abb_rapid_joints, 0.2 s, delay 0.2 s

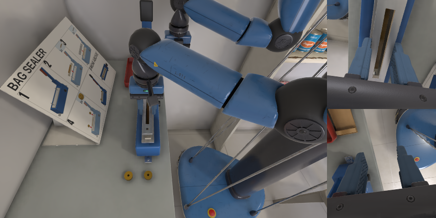R joints 23 -15 120 0 -105 -113, 319 -317 146, 0 0 -100, -100 1 0, 46. L joints -41 17 77 0 -94 -50, 432 -87 113, 0 0 -100, 100 -1 0, 31. Torso joints 820. Base. Camera 423 260 518, -8 -65 -76, -100 7 5
T_ROB_R: MoveAbsJ [23.1,-14.9,119.7,0.2,-104.7,-112.8], vmax, fine, tool0;
T_ROB_R: g_MoveTo 45.9;
T_ROB_L: MoveAbsJ [-40.7,17.4,77.0,0.0,-94.2,-50.0], vmax, fine, tool0;
T_ROB_L: g_MoveTo 31.1;
Set_torso [820.0];
Set_base [0.0,0.0,0.0];

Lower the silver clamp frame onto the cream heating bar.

T_ROB_L: MoveAbsJ [-40.6,17.3,75.7,0.0,-92.9,-50.0], vmax, fine, tool0;
T_ROB_L: g_MoveTo 0.0;
Set_base [0.1,-0.1,0.0];
